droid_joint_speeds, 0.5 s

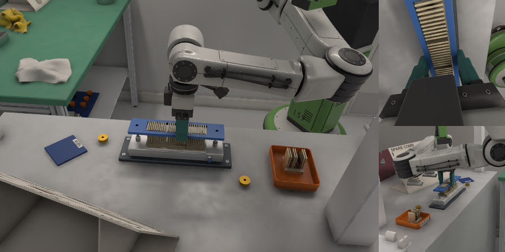R joints -75 79 86 108 -81 -97 3, 725 147 96, 0 0 -100, -56 -83 0, 55. Torso joints 377. Base. Camera 1037 653 608, -42 -64 -65, -85 52 4

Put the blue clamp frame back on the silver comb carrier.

[0.00, -0.03, 0.03, -0.01, 0.04, 0.02, 0.01, 0.52, 0.000, 0.000, 0.000, 0.000]
